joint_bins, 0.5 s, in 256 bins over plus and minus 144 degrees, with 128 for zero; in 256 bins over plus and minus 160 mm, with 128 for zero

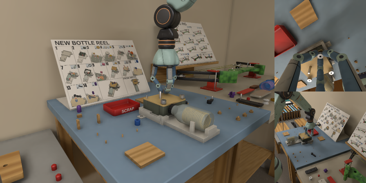R joints -18 21 110 -4 42 169, 424 144 78, 0 0 -100, -85 -53 0, 14, tips 0 -15 147, 13 8 147, -12 8 146. Torso joints 283. Base. Camera -22 610 243, 77 -58 -26, -60 -80 -1

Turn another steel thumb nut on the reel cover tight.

128 128 128 128 128 107 37 128 122 129 134 131 130 121 133 131 128 128 128 128
